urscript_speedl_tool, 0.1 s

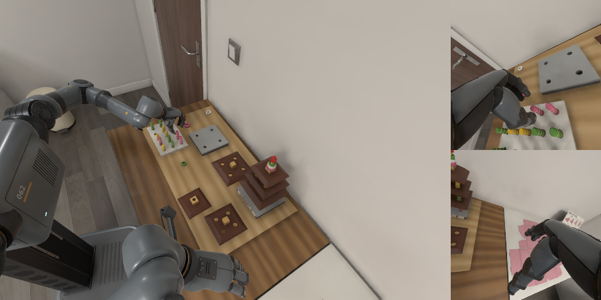R 6 570 103, 0 100 -1, 100 0 -6, 96, tips 17 -13 122, 29 106 123, 6 107 125, -18 107 121. L -195 764 761, 1 100 2, -57 2 -82, 36, tips 17 -20 123, 26 -73 125, 6 -73 124, -13 -40 66. Base. Camera 1664, 4 77 64, 100 -5 0

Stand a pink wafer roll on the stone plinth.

speedl(in_tool([0.008, -0.001, 0.002, 0.00, 0.00, 0.00]), a=5) # right
rq_move(0) # right
set_thumb([0.000, 0.000, 0.000]) # right
set_index([0.000, 0.000, 0.000]) # right
set_middle([0.000, 0.000, 0.000]) # right
set_ring([0.000, 0.000, 0.000]) # right
speedl(in_tool([-0.015, 0.000, 0.063, 0.00, 0.00, 0.00]), a=5) # left
rq_move(177) # left
set_thumb([0.001, -0.048, 0.000]) # left
set_index([-0.012, 0.060, 0.000]) # left
set_middle([0.000, 0.051, 0.000]) # left
set_ring([0.000, 0.000, 0.000]) # left
set_base([0.000, 0.000, 0.00])
